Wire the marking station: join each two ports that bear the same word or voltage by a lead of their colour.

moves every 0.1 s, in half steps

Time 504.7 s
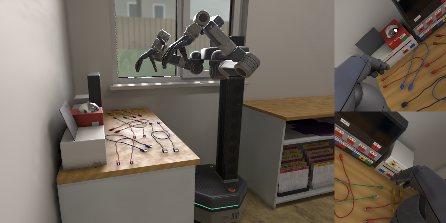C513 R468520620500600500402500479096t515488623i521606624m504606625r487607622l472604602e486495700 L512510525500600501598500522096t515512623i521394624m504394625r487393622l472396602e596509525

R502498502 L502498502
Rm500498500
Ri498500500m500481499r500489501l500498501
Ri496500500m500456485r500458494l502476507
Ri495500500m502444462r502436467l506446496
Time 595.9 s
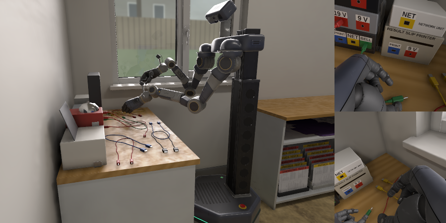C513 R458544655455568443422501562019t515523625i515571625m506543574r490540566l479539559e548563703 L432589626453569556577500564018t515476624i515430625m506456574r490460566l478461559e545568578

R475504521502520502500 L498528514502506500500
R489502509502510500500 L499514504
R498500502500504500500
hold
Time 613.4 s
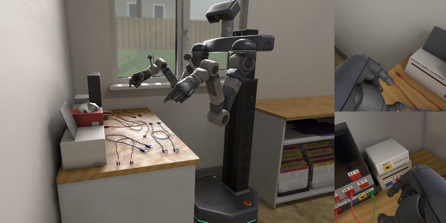C513 R447544613469568434409500542019t515523625i515571625m506543574r490540566l479539559e520563684 L504544492429568519525500597019t515477624i515429625m506457574r490460566l478461559e570576542

B500500529
B500500512
hold
hold
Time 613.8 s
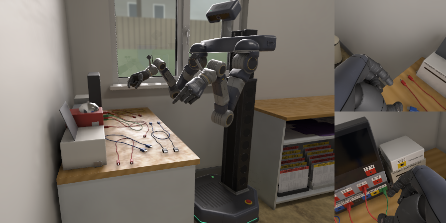C513 R447544605473568432407500538019t515523625i515571625m506543574r490540566l479539559e516563680 L510544487428568515520500598019t515477624i515429625m506457574r490460566l478461559e574576541

R501506506500494500500t500501500i500499500 B500500501
R498514512502486500500
R495528525504476499500
R493542537504464499500
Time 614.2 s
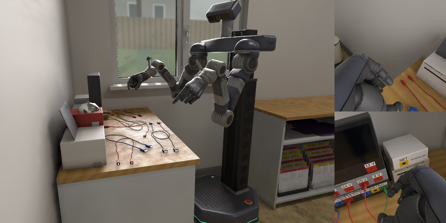C513 R447548607480570431404500528018t515523625i515570625m506543574r490540566l479539559e521564682 L510544487428568515520500598019t515477624i515429625m506457574r490460566l478461559e574576541

R489554549506454499500
R486562559508446501500
R486566561508442503500
R488568559506442503500
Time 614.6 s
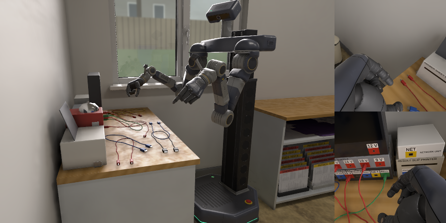C513 R444562619507573432401500490018t515524625i515570625m506543574r490540566l479539559e528563688 L511544487428568515520500598019t515477624i515429625m506457574r490460566l478461559e574576541

R488566557508440503500
R488566557508440503500
R489566555508442503500
R489564553507444505500e441460500
